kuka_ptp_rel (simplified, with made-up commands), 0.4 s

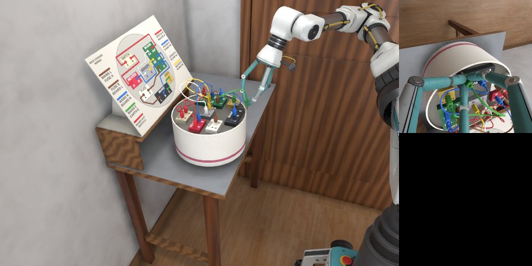R joints 141 81 -109 140 102 -70 9, 520 -231 942, 33 34 -88, 55 69 48, 4, tips 0 -5 197, 9 4 198, -10 2 198. Torso joints 196. Base. Camera 339 714 1553, 29 -73 -61, -94 -32 -7

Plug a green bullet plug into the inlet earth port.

PTP_REL {A1 0.55, A2 -2.32, A3 -2.93, A4 -2.56, A5 -0.89, A6 2.58, A7 -0.89}
GRIP(0.0)
SET_torso({t1 1.0})
